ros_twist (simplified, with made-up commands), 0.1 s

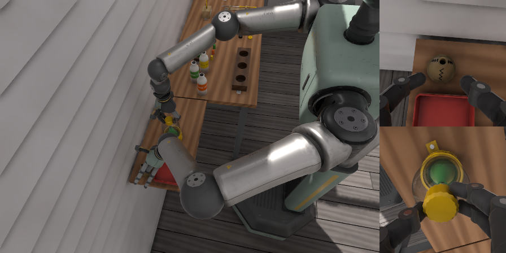R 620 37 162, 0 1 -100, 97 -25 0, 29, tips 0 -26 144, 23 17 146, 0 22 146, -23 80 145. L 662 249 116, 58 3 -81, 6 -100 0, 40, tips 0 30 145, 23 -102 130, 0 -28 147, -23 -102 130. Base. Camera 301 589 1044, 20 -50 -84, -96 -26 -8

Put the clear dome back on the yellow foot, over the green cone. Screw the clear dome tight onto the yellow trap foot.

right_twist: {linear: {x: -0.004, y: -0.001, z: -0.001}, angular: {x: -0.01, y: 0.02, z: -0.91}}
right_gripper: {position: 0.015}
right_thumb: {thumb_x: 0.000, thumb_y: 0.000, thumb_z: 0.000}
right_index: {index_x: 0.000, index_y: 0.000, index_z: 0.000}
right_middle: {middle_x: 0.000, middle_y: 0.000, middle_z: 0.000}
right_ring: {ring_x: 0.000, ring_y: 0.000, ring_z: 0.000}
left_twist: {linear: {x: 0.000, y: 0.000, z: 0.000}, angular: {x: 0.00, y: 0.00, z: 0.00}}
left_gripper: {position: 0.040}
left_thumb: {thumb_x: 0.000, thumb_y: 0.000, thumb_z: 0.000}
left_index: {index_x: 0.000, index_y: 0.000, index_z: 0.000}
left_middle: {middle_x: 0.000, middle_y: 0.000, middle_z: 0.000}
left_ring: {ring_x: 0.000, ring_y: 0.000, ring_z: 0.000}
cmd_vel: {linear: {x: 0.000, y: 0.000}, angular: {z: 0.00}}
